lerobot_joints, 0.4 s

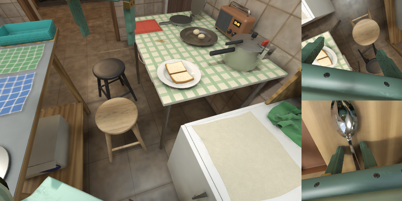R joints 109 93 -83 59 -142 126 -114, 335 -740 244, -1 -1 -100, 59 -81 0, 35. L joints 139 47 -97 106 163 -126 105, 458 220 392, 0 0 -100, 0 100 0, 110. Torso joints 220. Base. Head 19 52. Camera 191 24 546, 59 20 -79, 32 -95 0
{"right_j1.pos": 109.0, "right_j2.pos": 92.6, "right_j3.pos": -82.8, "right_j4.pos": 59.1, "right_j5.pos": -141.8, "right_j6.pos": 125.6, "right_j7.pos": -114.4, "right_grip.pos": 32, "left_j1.pos": 139.1, "left_j2.pos": 46.9, "left_j3.pos": -97.4, "left_j4.pos": 105.9, "left_j5.pos": 163.3, "left_j6.pos": -126.5, "left_j7.pos": 105.1, "left_grip.pos": 100, "t1.pos": 219.9, "forward.pos": 0.0, "left.pos": 0.0, "turn_left.pos": 0.0, "pan.pos": 18.6, "tilt.pos": 51.8}

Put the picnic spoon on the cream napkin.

{"right_j1.pos": 109.0, "right_j2.pos": 92.7, "right_j3.pos": -82.8, "right_j4.pos": 59.1, "right_j5.pos": -141.7, "right_j6.pos": 125.5, "right_j7.pos": -114.5, "right_grip.pos": 25, "left_j1.pos": 139.1, "left_j2.pos": 46.9, "left_j3.pos": -97.4, "left_j4.pos": 105.9, "left_j5.pos": 163.3, "left_j6.pos": -126.5, "left_j7.pos": 105.1, "left_grip.pos": 100, "t1.pos": 219.9, "forward.pos": 0.0, "left.pos": -0.1, "turn_left.pos": 0.0, "pan.pos": 18.6, "tilt.pos": 51.8}
